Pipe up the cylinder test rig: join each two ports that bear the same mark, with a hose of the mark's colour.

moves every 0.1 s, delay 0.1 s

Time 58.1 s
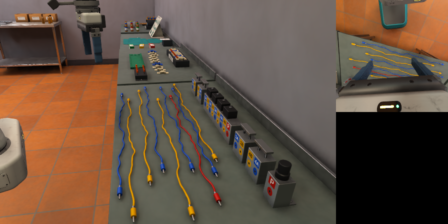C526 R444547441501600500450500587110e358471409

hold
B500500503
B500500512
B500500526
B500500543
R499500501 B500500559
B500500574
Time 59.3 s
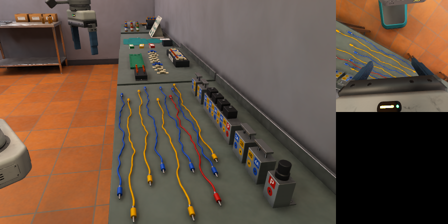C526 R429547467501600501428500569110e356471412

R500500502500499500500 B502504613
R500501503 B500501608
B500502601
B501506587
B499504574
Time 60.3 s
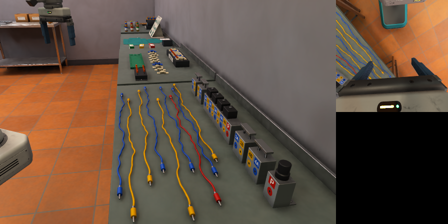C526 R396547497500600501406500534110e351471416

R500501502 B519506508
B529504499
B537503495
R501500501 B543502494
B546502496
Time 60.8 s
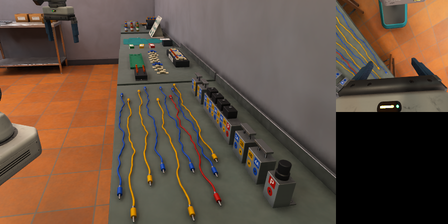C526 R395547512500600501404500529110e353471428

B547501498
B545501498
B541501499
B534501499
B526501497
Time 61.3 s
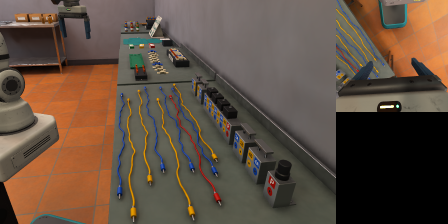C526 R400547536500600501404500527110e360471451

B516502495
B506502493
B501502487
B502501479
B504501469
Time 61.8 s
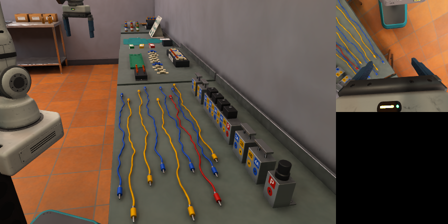C526 R402547541500600501404500528110e362471458

B505501456
R501500499 B506501443
B508500431
B510500419
B512500409
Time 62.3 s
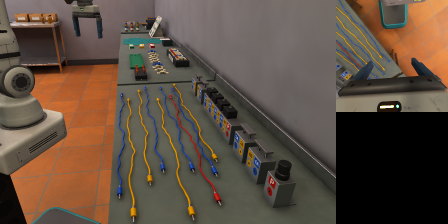C526 R414547538500600501408500539110e364471460

R500500500 B514499398
B515499388
R502500500 B514499380
R499499499500501500500 B514498374
B517494374
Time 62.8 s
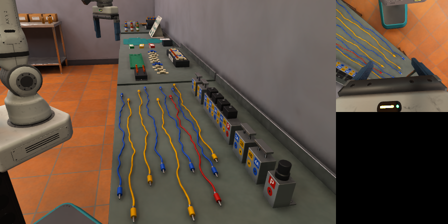C526 R437546528501600501420500560110e370471465

B517495374
B514498376
B516494383
B517490393
B513495402
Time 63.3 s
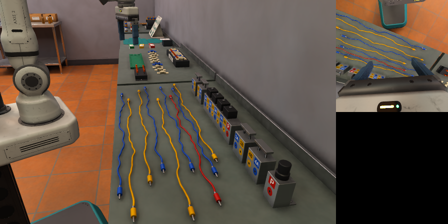C526 R466547504501600501445500584110e380471467

B514492409
B515487427
R508504497 B511492440
B508492444
R496498503499499499500 B507488457
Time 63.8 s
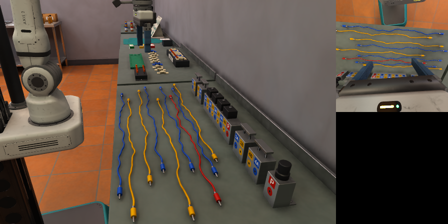C526 R479547480501600501470500596110e388471467

R505502496 B504489465
B501489470
R496498503 B500488480
hold
R502501500
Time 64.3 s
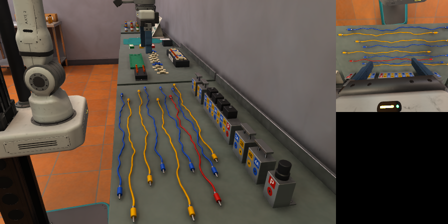C526 R483547472501600500478500597110e391471467

hold
R499499501
hold
hold
hold
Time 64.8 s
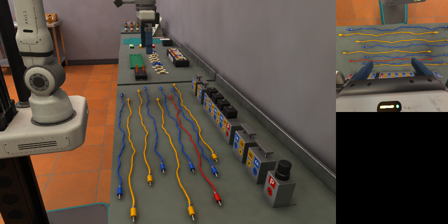C526 R483547472501600500478500598110e391471467

hold
hold
hold
R501504506500498499460 B500500500
R503510514500494499460
R506516523501490498460
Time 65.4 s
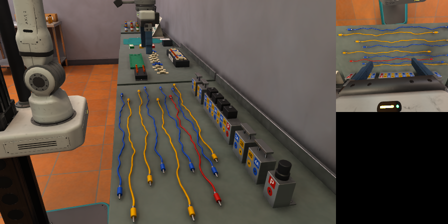C526 R483547473502600500477500597110e391471467

R508520529501487498460
R509524535502484497460
R510528540502482496460
R511529542503481496460
R511529542503481496460
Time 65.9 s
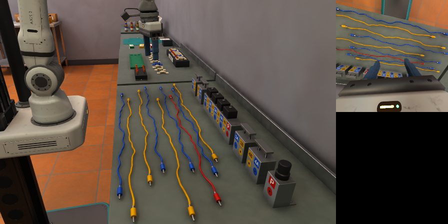C526 R487558488506600503454500589065e397471468

R511529541503481496468
R511529542503480496500
R511529542504480497500
R511529542504481497500
R512529542504481497500
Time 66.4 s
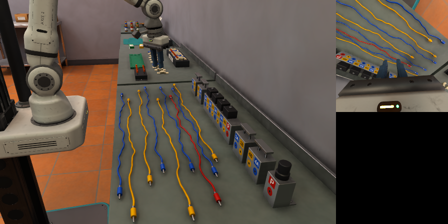C526 R492573510510599510427500568024e410473474

R511528542504481497500
R511529542505481498500
R511529542505481498500
R511529542505480498500
R511530541505480498500
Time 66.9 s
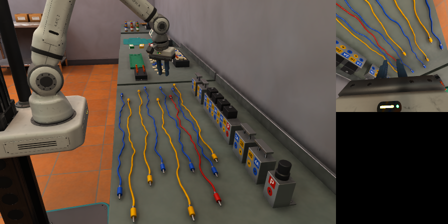C526 R498589532508598520408500540024e425479485

R511531540505481499500
R510532540505481499500
R510532538505481499500
R509531535505482500500
R508530530504484500500
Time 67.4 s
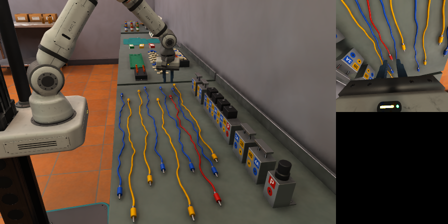C526 R503605553502596529400500506024e441490498

R507528525504486500500
R505524520503490500500
R504520515502494500500
R503515511
R502510507
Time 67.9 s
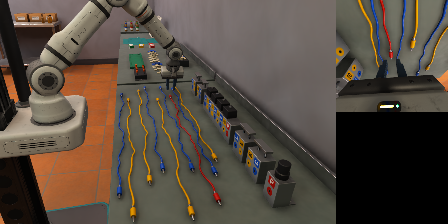C526 R506619565494594534401500484024e451502507

hold
R500501501
hold
hold
hold
R499507500
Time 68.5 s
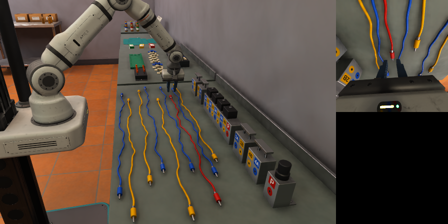C526 R507621567494594534401500484024e453504508

R498514501
R498519502
R499519501
R499515500
R500510500
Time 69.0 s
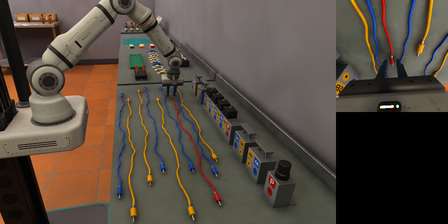C526 R506629568494594534401500484024e455508510

R500505500
R500502500
hold
R500500500500500500476
hold
hold
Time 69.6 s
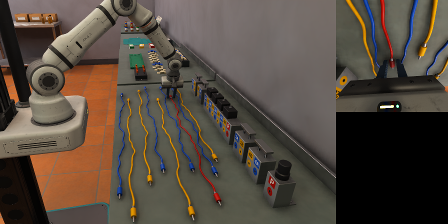C526 R506631568494594534401500484023e456510511

hold
R500498500
R500491498
R500483496500502500500
R501474494500506500500
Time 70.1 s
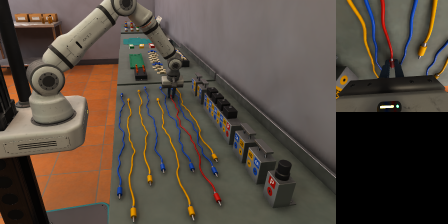C526 R506630567494594534401500484013e456509511

R501470493500511500500
R502466492499515500500
R502465491499518500500
R502464490500519500500
R503465489500520500500
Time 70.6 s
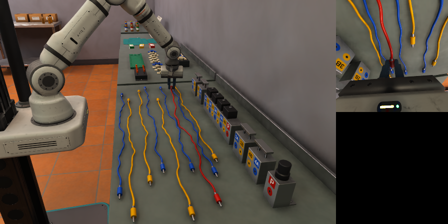C526 R507614564502594534400500505013e448498505

R503466486500520500500
R503468483499519500500
R504469480499519500500
R504471478500519500500
R504473476500519500500
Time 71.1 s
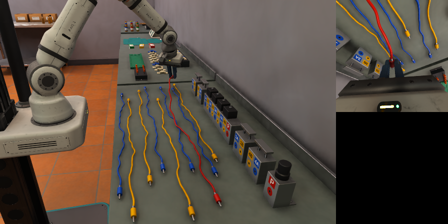C526 R509597556513594531408500539013e438488497

R505475474500520500500
R505478471499520500500
R505481469499519500500
R506483468499519500500
R506486467500520500500
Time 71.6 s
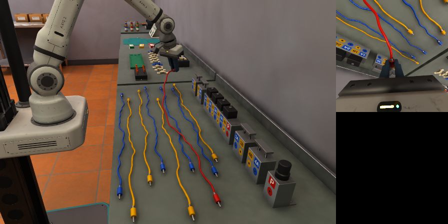C526 R511585542523594525427500568013e429481488

R506488466500520500500
R506491465500519500500
R506492464499519500500
R506495464499519500500
R506496464499520500500
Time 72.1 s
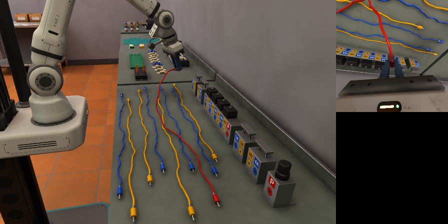C526 R515579524530594516454500589013e424478482

R506498463500519500500
R507499457500515500500
R508501450500511500500
R509503446499506500500
R509505445
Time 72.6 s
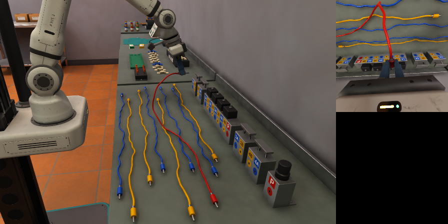C526 R518578503534594507482499598013e422476476

R510508446
R511511446500500500500
R512516448
R513521451
R514529456
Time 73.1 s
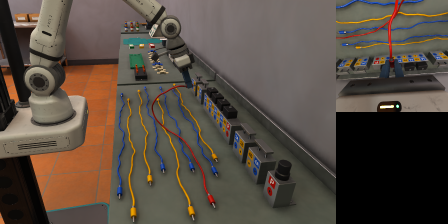C526 R524583475534594506484500599013e427478468

R515536462
R516544472
R516549480
R518549486
R520546488
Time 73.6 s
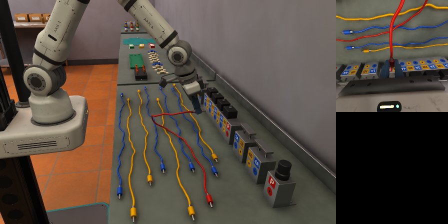C526 R532603457533594505484500599013e443486461

R523539493
R524531498
R523521502
R520514503
R516507502
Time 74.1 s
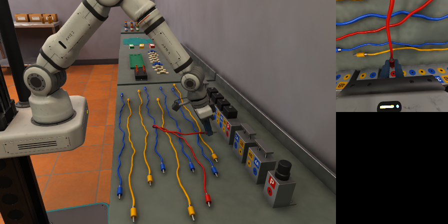C526 R544622454533594505484500599013e460500458

R512503502
R506500501
R502500500
hold
hold
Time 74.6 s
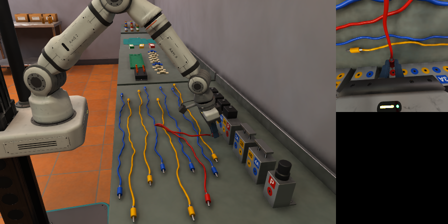C526 R549624455534594505484501599013e464503459

hold
hold
hold
R502499501
R506499501
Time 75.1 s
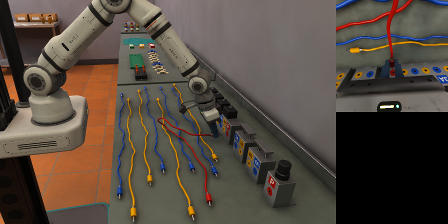C526 R549624455534594505484500599013e464503459

R509499501
R510500501
R510499502
R510499502
R510500502
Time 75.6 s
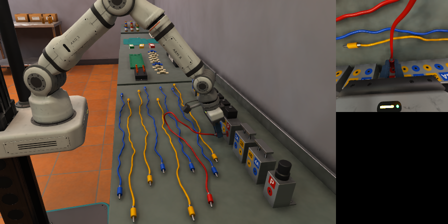C526 R553624456534594505484500599013e466505459

R511500501
R513499501
R515500501
R516500501500501498500
R519500502
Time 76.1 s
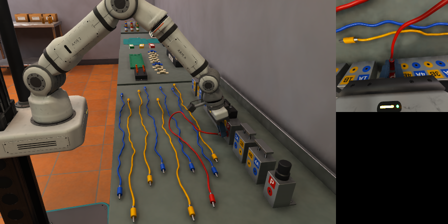C526 R556624456532595505483500599013e468508459

R520500502
hold
R516499501500500496500
hold
R510499500
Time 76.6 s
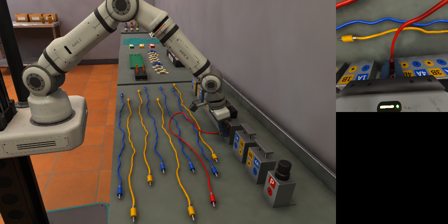C526 R558624457531595505484499599013e469510459

R504499499
R499499499
R496499498
R495499498
hold
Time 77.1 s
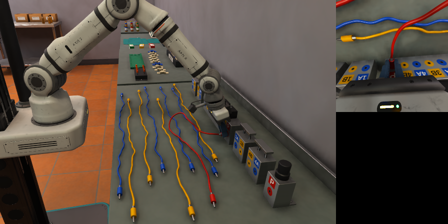C526 R558624457534594506484500599013e468508459

hold
hold
hold
hold
hold
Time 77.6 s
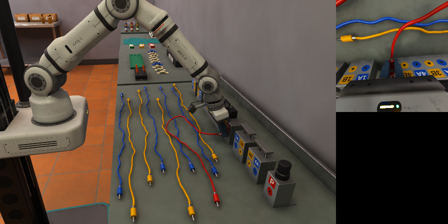C526 R558624457534594506484500599013e468508459

hold
hold
hold
hold
hold
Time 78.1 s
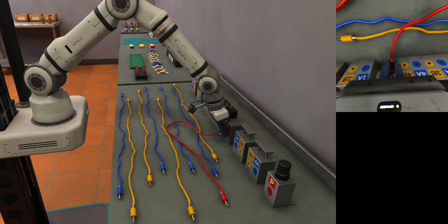C526 R558624457534594506484500599013e468508459

hold
hold
hold
R499499500500500500500
hold
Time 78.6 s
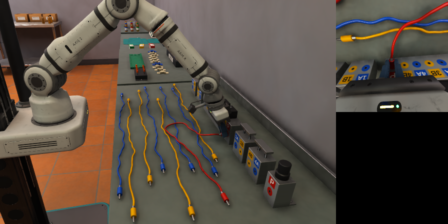C526 R558624457534594506484500599013e468508459

hold
hold
R499499500500500500511
hold
hold
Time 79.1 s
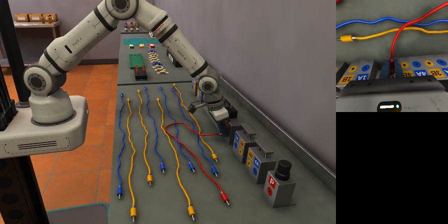C526 R558624457534594506484500599015e468508459

hold
hold
R496494499
R491487497500500501500
R485480495500503501500
R481477493500506501500
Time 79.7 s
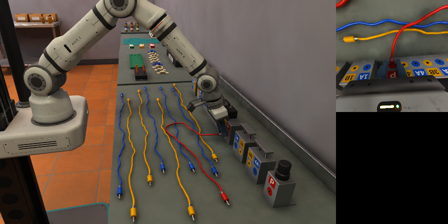C526 R556622456534594506484500599024e466506459

R479480490500511500500
R478486486500515500500
R477492484500518500500
R477495483500519500500
R477497483499519500500
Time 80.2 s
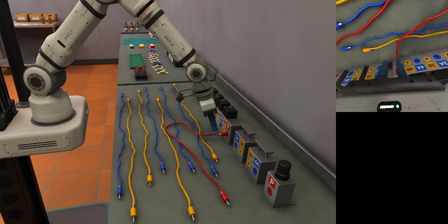C526 R545613450534594499505499600024e456496459

R477499483499519500500
R477500483500520501500
R477500482500520501500
R477500481500519500500
R477499482499519500500
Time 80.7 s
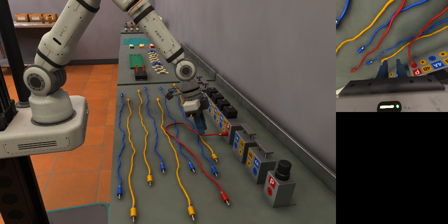C526 R533613442531594487538500592024e450491458

R477499482500520500500
R477500483500520500500
R477500482500519500500
R477500482499519500500
R477500482499520500500
